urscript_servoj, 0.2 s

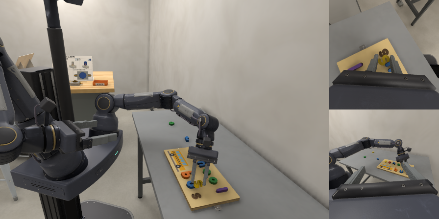R joints 25 -16 -22 131 56 86 50, 295 -225 293, 51 84 -17, 86 -52 4, 110. L joints 8 79 64 59 125 -66 -51, 597 -86 63, -2 -56 -83, -100 4 0, 32. Torso joints 505. Base. Camera 581 -653 558, -21 91 -36, 97 24 5
servoj([0.4351, -0.2851, -0.3888, 2.2784, 0.9700, 1.4948, 0.8745]) # right
rq_move(0) # right
servoj([0.1394, 1.3736, 1.1249, 1.0289, 2.1841, -1.1544, -0.8887]) # left
rq_move(180) # left
set_torso([0.505])
set_base([0.000, 0.000, 0.0000])

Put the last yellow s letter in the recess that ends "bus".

servoj([0.0968, 1.4042, 1.1147, 0.9934, 2.1739, -1.1406, -0.8786]) # left
rq_move(255) # left
set_base([0.000, 0.000, -0.0001])
